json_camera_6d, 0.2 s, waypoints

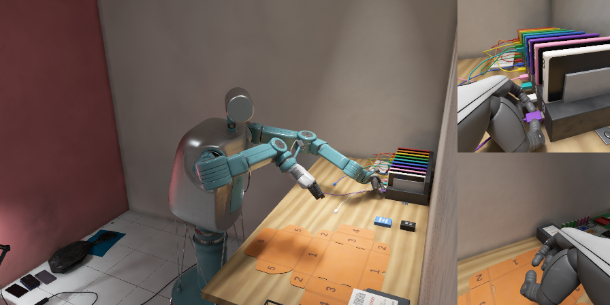R 316 148 1276, 64 67 36, 18 33 -93, 3, tips 18 34 106, 18 60 108, 6 44 74. L 715 186 1718, 61 79 4, -40 36 -85, 4, tips 15 -34 107, 19 -60 109, 7 -45 63. Base. Camera 804, -5 -94 -34
{"right": {"position": [0.316, 0.148, 1.276], "rotation": [0.744, -0.661, -0.091, 0.177, 0.327, -0.928], "gripper": 0.003, "thumb": [0.018, 0.034, 0.106], "index": [0.018, 0.060, 0.108], "middle": [0.006, 0.044, 0.074]}, "left": {"position": [0.715, 0.186, 1.718], "rotation": [0.685, -0.498, -0.531, -0.398, 0.355, -0.846], "gripper": 0.004, "thumb": [0.015, -0.034, 0.107], "index": [0.019, -0.060, 0.109], "middle": [0.007, -0.045, 0.063]}, "base": [0.000, 0.000, 0.000]}

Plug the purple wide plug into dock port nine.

{"right": {"position": [0.317, 0.148, 1.276], "rotation": [0.745, -0.661, -0.091, 0.177, 0.327, -0.928], "gripper": 0.003, "thumb": [0.018, 0.034, 0.106], "index": [0.019, 0.060, 0.108], "middle": [0.006, 0.044, 0.073]}, "left": {"position": [0.721, 0.185, 1.718], "rotation": [0.682, -0.496, -0.537, -0.406, 0.354, -0.842], "gripper": 0.000, "thumb": [0.021, -0.060, 0.088], "index": [0.024, -0.034, 0.089], "middle": [0.007, -0.045, 0.064]}, "base": [0.000, 0.000, 0.000]}
